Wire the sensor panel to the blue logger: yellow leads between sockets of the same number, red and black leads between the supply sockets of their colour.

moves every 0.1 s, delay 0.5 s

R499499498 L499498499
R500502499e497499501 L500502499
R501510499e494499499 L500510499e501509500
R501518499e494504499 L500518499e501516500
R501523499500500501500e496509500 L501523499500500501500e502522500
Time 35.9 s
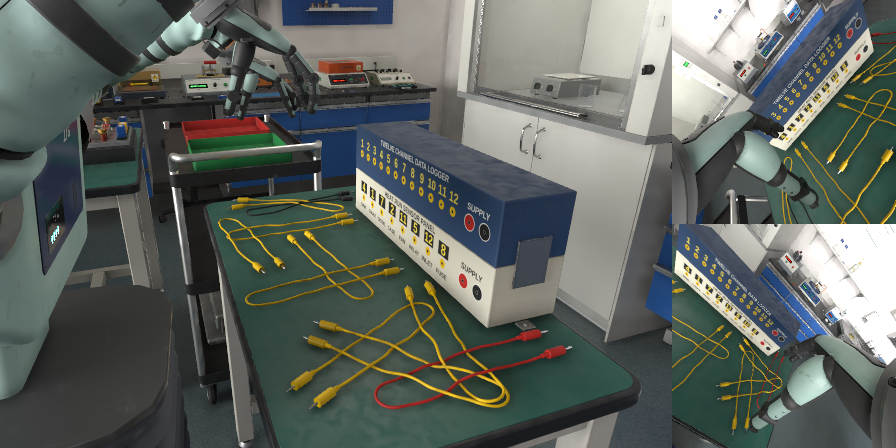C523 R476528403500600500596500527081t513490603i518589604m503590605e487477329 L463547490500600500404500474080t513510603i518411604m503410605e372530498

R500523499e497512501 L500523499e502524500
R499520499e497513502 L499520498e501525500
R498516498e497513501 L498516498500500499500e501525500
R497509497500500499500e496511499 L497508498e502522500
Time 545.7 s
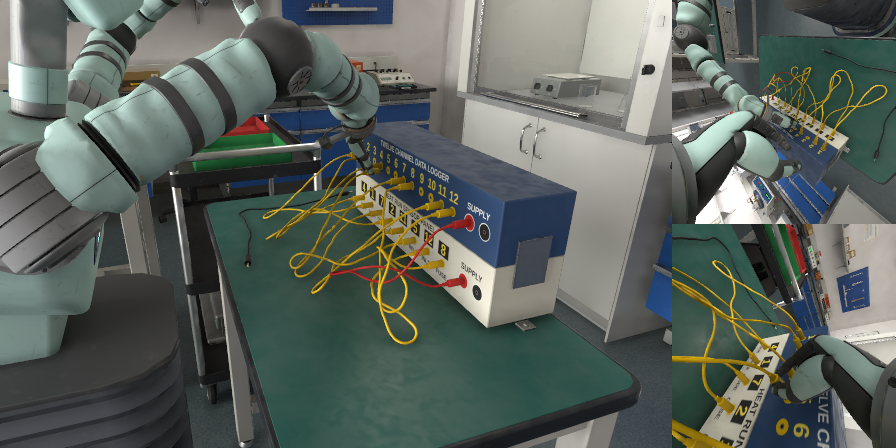C523 R512576493537592512479496598002t509529604i513549605m505538553e479514400 L462516524551571549468463587008t513475605i513446605m505464563e375512532

Re508520498
hold
hold
hold
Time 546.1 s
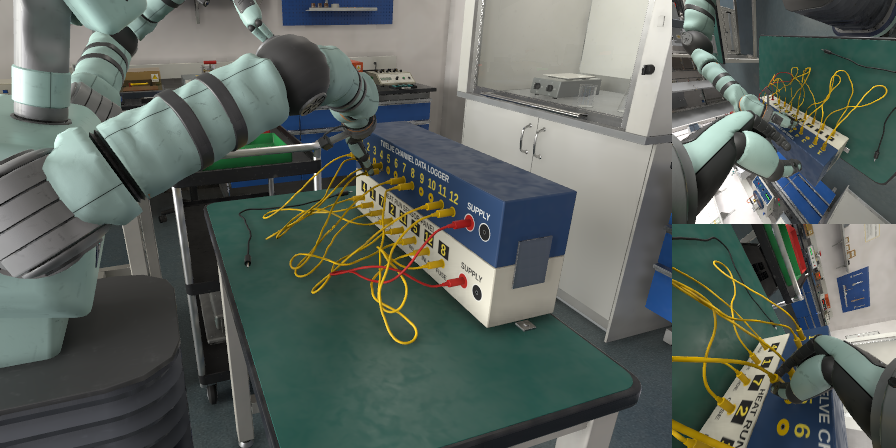C523 R512576494537592511479496598002t509529604i513549605m505538553e484520397 L462516524551571549468463587008t513475605i513446605m505464563e375513532

hold
R499498499500502500500
R500498499500504501500
R500498499500507501500
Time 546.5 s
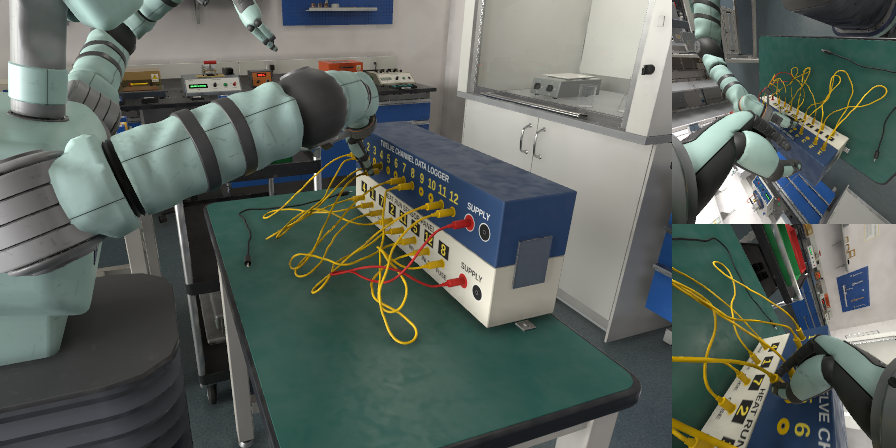C523 R512577493537592511479496598002t509529604i513549605m505538553e488527395 L462516524550571549468463587008t513475605i513446605m505464563e375513532

R500498500500508501500
R499498500499507501500
R499497499499505501500
R500497499500503500500
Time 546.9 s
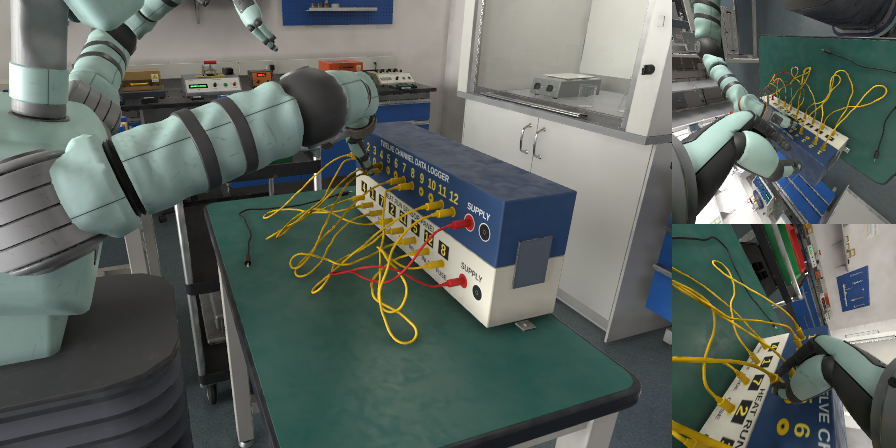C523 R512577493537592511480496598002t509529604i513549605m505538553e488527395 L462516524550571549468463587008t513475605i513446605m505464563e375513532

hold
R499499498
hold
hold
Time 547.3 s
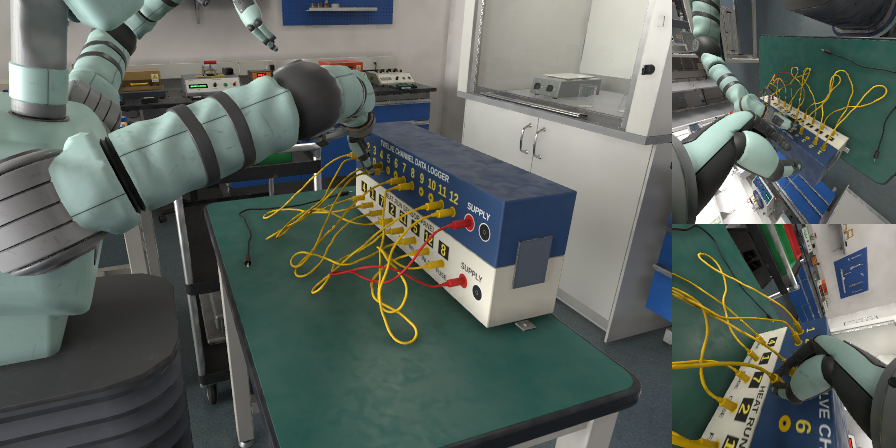C523 R513576494536593506491497600002t509529604i513549605m505538553e486525397 L462516524550571549468463587008t513475605i513446605m505464563e375513532

R500498498500499501500
R501499498500498501500
R503499499500499501500
R504498500
R504498501
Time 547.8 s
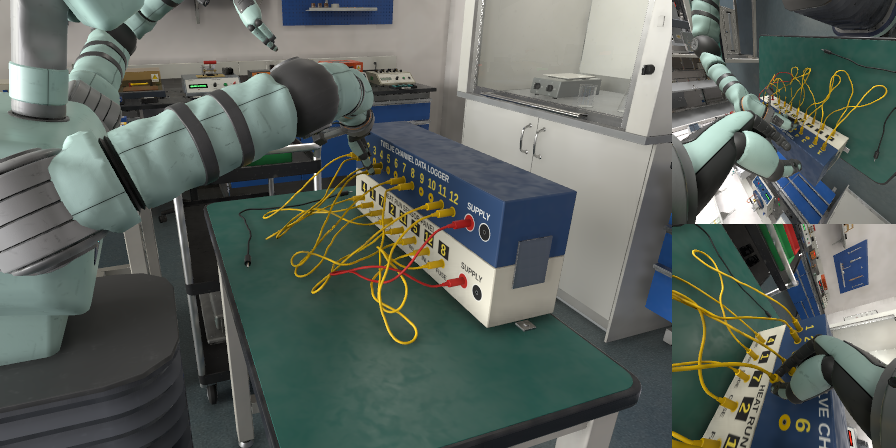C523 R513576494536593505494497600002t509529604i513549605m505538553e486525397 L462516524550571549468463587008t513475605i513446605m505464563e375513532

R502499500
hold
hold
hold
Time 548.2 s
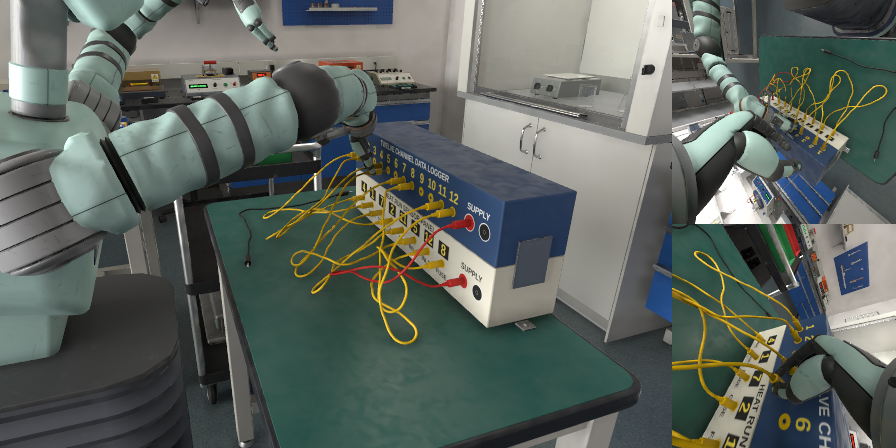C523 R514576494535594506492497600002t509529604i513549605m505538553e486526397 L462516524550571549468463587008t513475605i513446605m505464563e375513532

R500498498
hold
R501499499
R503499499
